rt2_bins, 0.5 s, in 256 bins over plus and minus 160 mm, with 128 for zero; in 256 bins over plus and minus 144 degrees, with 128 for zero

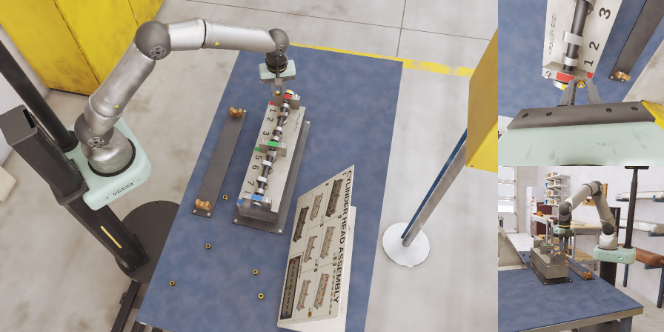R 615 -168 178, 0 -1 -100, -88 47 0, 21. Base. Camera 64 -971 1347, 23 46 -86, 83 -55 -7

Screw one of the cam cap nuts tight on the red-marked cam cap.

0 128 128 128 128 128 138 255 128 128 128
